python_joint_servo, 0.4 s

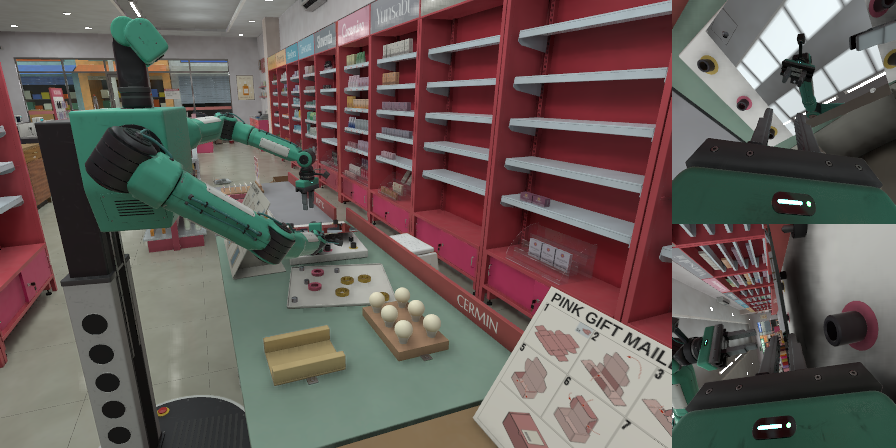R joints 51 -11 -92 50 10 13 -49, 568 365 85, 22 96 -16, 1 -17 -99, 13. L joints 97 72 -118 93 91 -68 -22, 549 521 157, 0 0 -100, -68 -73 0, 33. Torso joints 753. Base. Camera 371 -1176 618, 16 94 -30, 98 -18 -2
right.servo_j([0.896, -0.195, -1.603, 0.877, 0.180, 0.231, -0.864])
right.gripper.move(0.013)
left.servo_j([1.693, 1.249, -2.053, 1.627, 1.589, -1.195, -0.380])
left.gripper.move(0.033)
torso.move(0.753)
base.move(0.000, 0.000, 0.000)

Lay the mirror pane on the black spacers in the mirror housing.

right.servo_j([0.894, -0.196, -1.600, 0.872, 0.180, 0.237, -0.864])
right.gripper.move(0.023)
